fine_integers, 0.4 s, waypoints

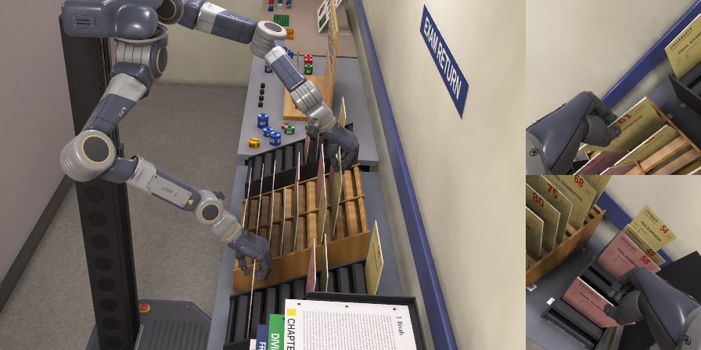R 366 -379 950, 0 0 -100, 99 11 0, 14, tips 16 32 124, 21 61 125, 4 61 125, -13 62 121, -28 64 109. L 590 -102 1097, -2 11 -99, -100 9 3, 0, tips 14 -38 124, 21 -51 126, 4 -51 125, -13 -49 122, -27 -49 109. Base. Camera 422 -1627 2014, -3 85 -53, 100 5 3
36641,-37884,94969,-20991,-23344,15,1378,1556,3223,12446,2056,6101,12528,376,6102,12497,-1270,6205,12134,-2770,6381,10936,58977,-10191,109665,-20751,22745,1367,0,1448,-3799,12427,2059,-5117,12574,412,-5129,12466,-1308,-4897,12189,-2742,-4944,10900,0,0,0

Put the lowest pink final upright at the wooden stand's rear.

35494,-37824,92154,-21074,-23248,10,1410,1564,3242,12446,2102,6151,12528,378,6108,12495,-1268,6236,12130,-2764,6387,10934,59721,-11195,107752,-20789,22690,1258,26,1482,-5014,12021,2054,-4920,12375,418,-5039,12421,-1265,-4723,12172,-2792,-4991,10882,8,4,0
